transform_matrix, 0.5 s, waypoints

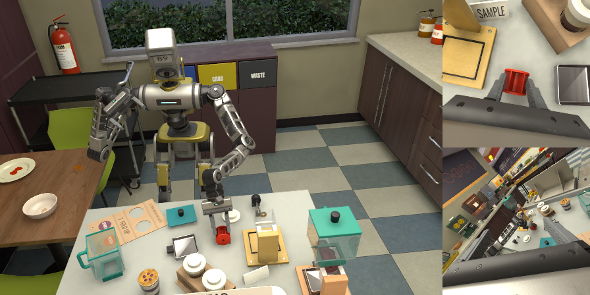R 378 -86 413, 66 74 -16, 62 -65 -44, 110. L 641 270 56, 48 16 -86, 13 -99 -11, 42. Base. Camera 1545 396 1043, -83 -10 -56, -7 100 -6
right matrix: 0.427 0.622 0.656 0.378 -0.183 -0.651 0.737 -0.086 0.885 -0.435 -0.164 0.413; gripper: 0.110
left matrix: 0.866 0.128 0.483 0.641 0.058 -0.986 0.158 0.270 0.496 -0.109 -0.861 0.056; gripper: 0.042
base: 0.000 0.000 0.000

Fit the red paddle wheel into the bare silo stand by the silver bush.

right matrix: 0.428 0.622 0.655 0.378 -0.183 -0.651 0.737 -0.086 0.885 -0.435 -0.165 0.413
left matrix: 0.864 0.127 0.486 0.641 0.058 -0.986 0.155 0.270 0.499 -0.106 -0.860 0.055; gripper: 0.025
